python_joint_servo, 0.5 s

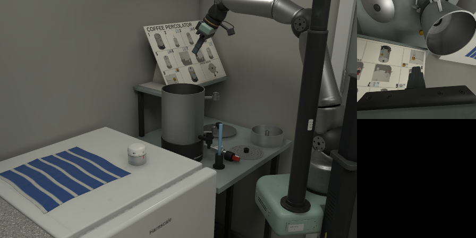R joints -22 16 13 71 10 67 -29, 520 357 421, 24 43 -87, -87 49 0, 0. Torso joints 396. Base. Camera -1017 660 686, 93 -14 -34, -15 -99 1
arm.servo_j([-0.383, 0.288, 0.228, 1.241, 0.179, 1.162, -0.508])
arm.gripper.move(0.000)
torso.move(0.396)
base.move(0.000, 0.000, 0.000)

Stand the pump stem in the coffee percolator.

arm.servo_j([-0.343, 0.160, 0.212, 1.608, 0.188, 0.976, -0.536])
arm.gripper.move(0.025)
